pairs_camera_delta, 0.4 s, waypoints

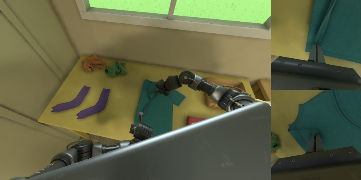R 165 7 874, -30 24 92, 70 71 4, 4. L 19 248 718, -8 28 96, 97 25 1, 3. Base. Head -17 57. Camera 1565, 0 -54 -84

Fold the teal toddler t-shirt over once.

R: position x=-2 y=+0 z=+0 rotation rx=+0.1 ry=+0.1 rz=+0.1 grip=-4 | L: position x=+0 y=+0 z=+1 rotation rx=+0.6 ry=+0.5 rz=-0.3 grip=+2 | base forward=+0 left=+0 turn_left=+0.0
